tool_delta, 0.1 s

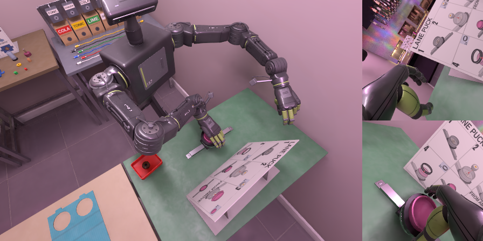R 106 803 431, 0 100 -1, 74 -1 -68, 96, tips 16 -21 119, 21 115 120, 4 114 121, -13 114 118, -28 111 97. L 408 672 439, 30 92 -26, -2 28 96, 50, tips 15 -14 124, 24 -78 125, 6 -79 126, -10 -40 66, -21 -39 59. Base. Camera 870, -5 83 55, 100 6 0

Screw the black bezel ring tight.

R498498499500500442500t501500500i500500500m500501500r500500500l499501499 L500500500t500500500i500500500m500500500r500500500l500500500 B500500500
